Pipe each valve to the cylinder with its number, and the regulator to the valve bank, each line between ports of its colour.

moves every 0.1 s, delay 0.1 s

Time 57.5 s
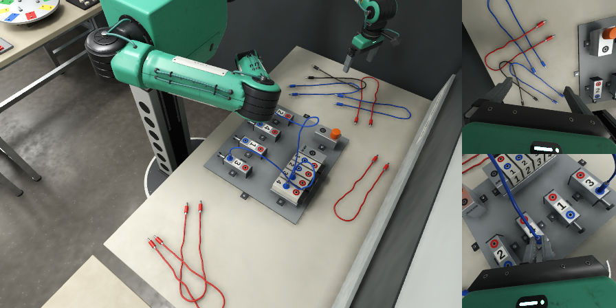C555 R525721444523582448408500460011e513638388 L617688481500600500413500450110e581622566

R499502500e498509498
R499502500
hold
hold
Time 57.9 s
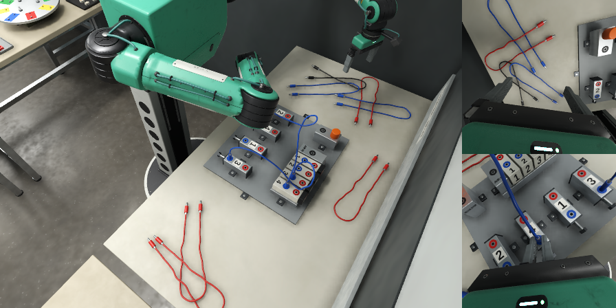C555 R525722444523582448408501460011e512642387 L617688481500600500413500450110e581622566

hold
R498503500
R498507500
R498510500
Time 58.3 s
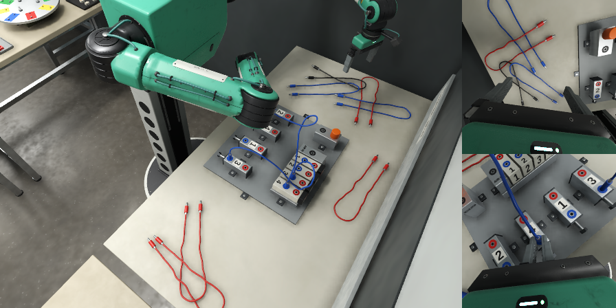C555 R525723444523582448408501460011e512642387 L617688481500600500413500450110e581622566

R498510500501500501500
R498512500503500502500
R499512499505500502500e493516489
R498512500500500500500e494522496
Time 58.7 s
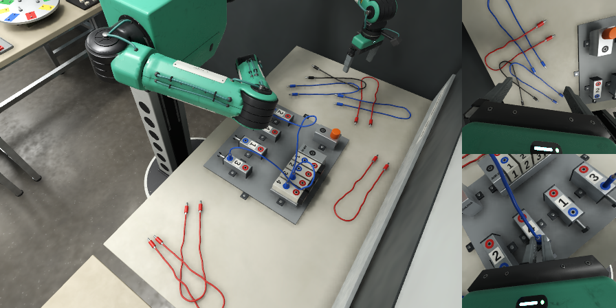C555 R525725444523582447408500460011e512644388 L617688481500600500413500450110e581622566

R498511500495500498500e498519508
R498510500498500499500
R498509500505500502500
hold
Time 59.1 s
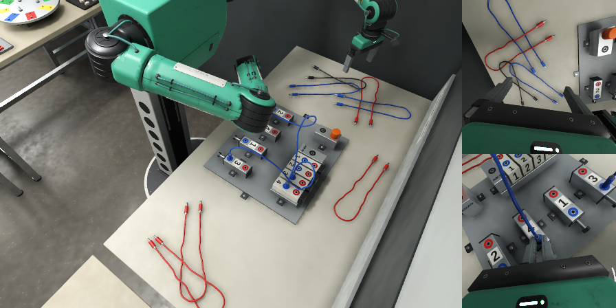C555 R525726444524579443408500460011e511649389 L617688481500600500413500450110e581621566

hold
R499508499
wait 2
R499506499
R498504499
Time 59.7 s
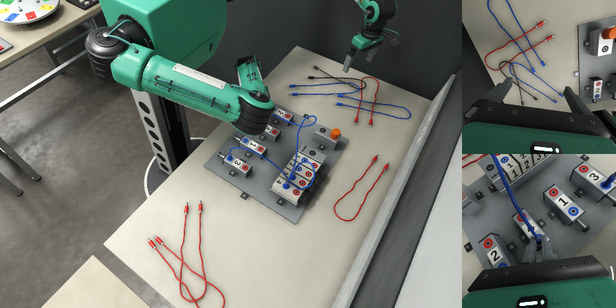C555 R525726444523581446408500460011e511649388 L617688481500600500413500450110e581622566

R498501499
R498498499
hold
hold
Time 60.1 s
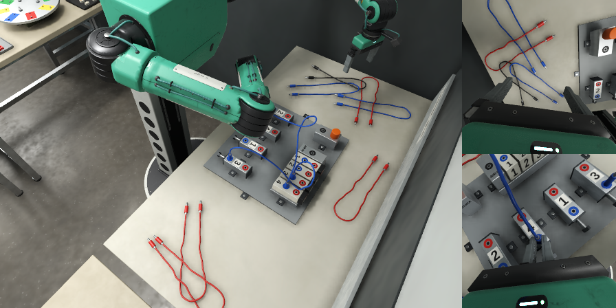C555 R525726444523582448408500460011e510649386 L618688481500600500413500450110e581622566

R498498499500500500510
R498498499500500500509
hold
R499499500
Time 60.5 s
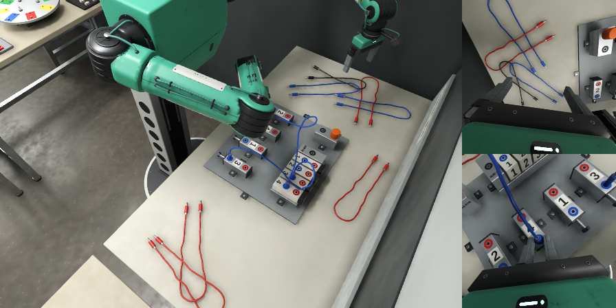C555 R525726444523582448408500460020e510649386 L617688481500600500413500450110e581621566

hold
hold
hold
R496489506502500501500
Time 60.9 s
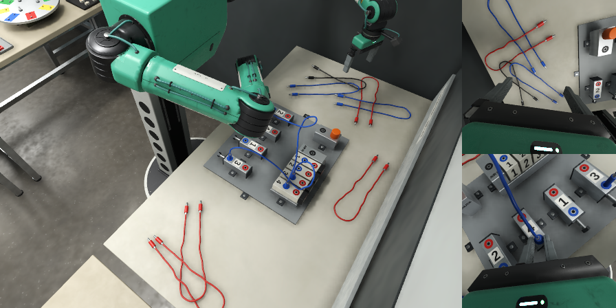C555 R525726444523582448408500460020e510649386 L618688481500600500413500450110e581621566

R493478512504500502500
R491467515507500503500e501489496
R491459516510500504500e500485490
R493451510513500506500e495484478
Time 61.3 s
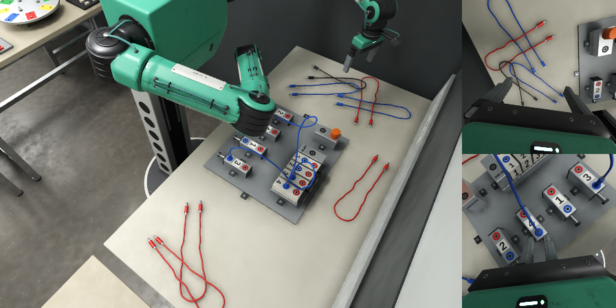C555 R523715449520587455408500460020e510646385 L617688481500600500413500450110e581622566

R493448501516500507500e491473467
R489458487521499509500e479473449
R483473474524497511500e462492432
R477486462524496512500
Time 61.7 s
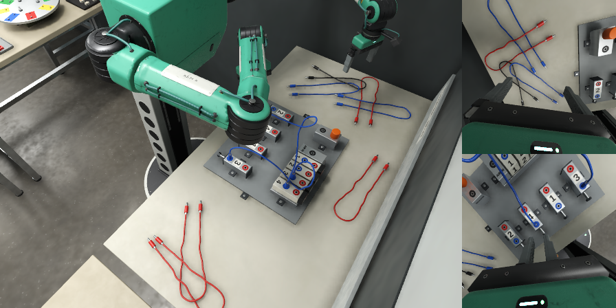C555 R519697448510597480409501459020e506637371 L618688481500600500413500450110e581622566

R473495455523496511500
R473499453519495510500
R472500452514495508503
R472500451509495505500
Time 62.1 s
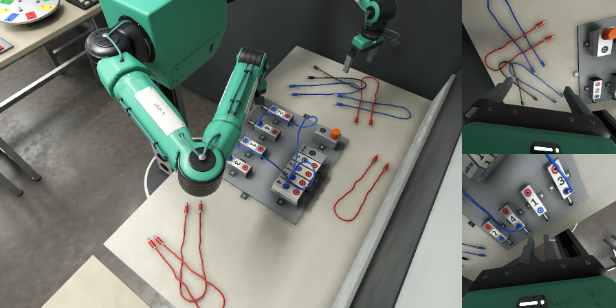C555 R508694429495599511412500453021e479642341 L617688480500600500413500450110e581622566

R472499451506494504500
R471499449505494503500e433494471
R471500448504494503504e433492476
R471500449504494503500e434493482
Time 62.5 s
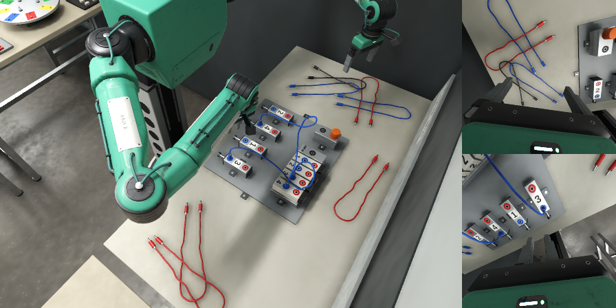C555 R496694407488597520416501446027e449643325 L618688481500600500413500450110e581622566

R471499449504494503500e438491489
R472499449503494503500
R472499449503494504503
R471499449504494504500
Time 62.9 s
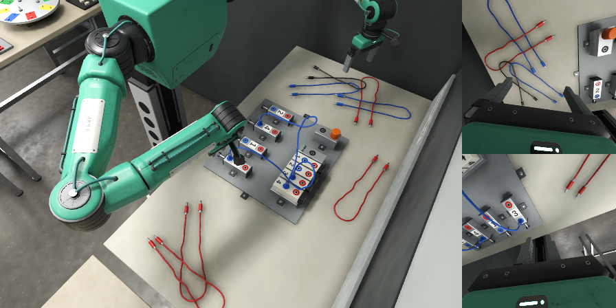C555 R484694386482595525421501438030e421639319 L617688481500600500413500450110e581622566

R471500449504494504500
R471500449503494504500
R472500449503494504503
R472505450505494505500
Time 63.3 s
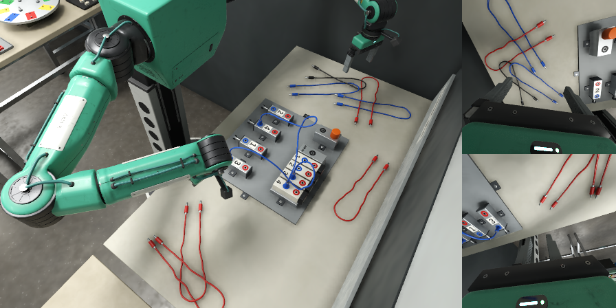C555 R471694364474592529427500432033e399636321 L617688480500600500413500450110e581622566

R473512452506494507500
R475522456508495510500e496501501
R478531460510497512500
R480536463511498514500
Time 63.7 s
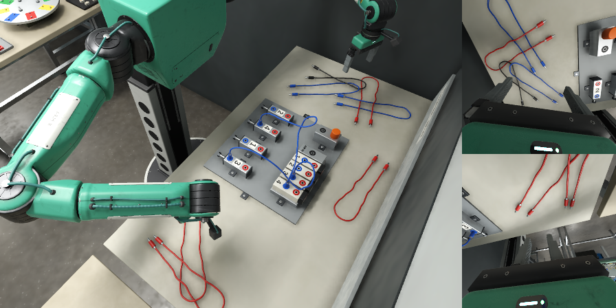C555 R460701344461584537432501427033e390635323 L617688480500600500413500450110e581622566

R481539466511497514500
R482538469511497514500
R484535471510498513500
R488527477508498510500
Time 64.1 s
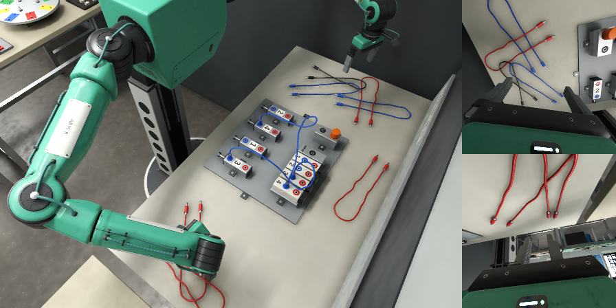C555 R452715331446569549433501425033e398642322 L617688480500600500413500450110e581622566

R492519485505498507500
R495510493502499504500
hold
hold
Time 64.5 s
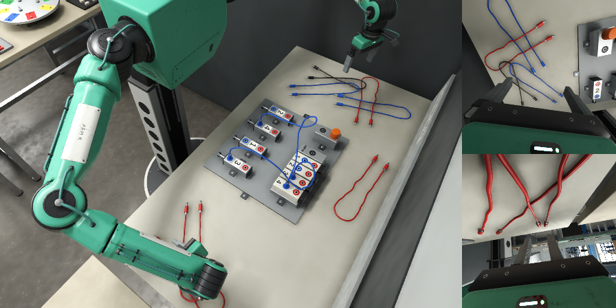C555 R448724323438557554434501425033e405648322 L617688480500600500413500450110e581622566

hold
hold
hold
R501499501
R501499502
